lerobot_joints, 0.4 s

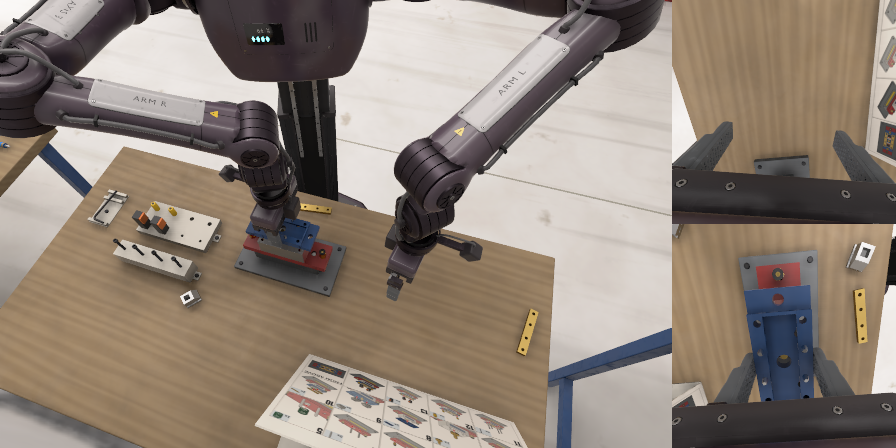R joints 96 18 -114 116 -68 -4 115, 350 -38 153, 0 0 -100, -94 34 0, 58. L joints 109 40 -128 107 -62 6 33, 459 202 172, 0 0 -100, 86 -51 0, 108. Torso joints 872. Base. Camera 745 81 857, -49 -1 -87, 3 100 -3
{"right_j1.pos": 96.5, "right_j2.pos": 18.3, "right_j3.pos": -113.7, "right_j4.pos": 115.6, "right_j5.pos": -67.9, "right_j6.pos": -4.0, "right_j7.pos": 115.2, "right_grip.pos": 53, "left_j1.pos": 108.9, "left_j2.pos": 40.1, "left_j3.pos": -127.7, "left_j4.pos": 106.7, "left_j5.pos": -61.8, "left_j6.pos": 6.3, "left_j7.pos": 33.1, "left_grip.pos": 98, "t1.pos": 871.6, "forward.pos": 0.0, "left.pos": 0.0, "turn_left.pos": 0.0}

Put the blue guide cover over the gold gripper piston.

{"right_j1.pos": 96.1, "right_j2.pos": 18.4, "right_j3.pos": -114.1, "right_j4.pos": 115.5, "right_j5.pos": -67.6, "right_j6.pos": -4.5, "right_j7.pos": 114.9, "right_grip.pos": 43, "left_j1.pos": 108.9, "left_j2.pos": 40.2, "left_j3.pos": -127.7, "left_j4.pos": 106.8, "left_j5.pos": -61.8, "left_j6.pos": 6.3, "left_j7.pos": 33.2, "left_grip.pos": 98, "t1.pos": 871.7, "forward.pos": 0.0, "left.pos": 0.1, "turn_left.pos": 0.0}
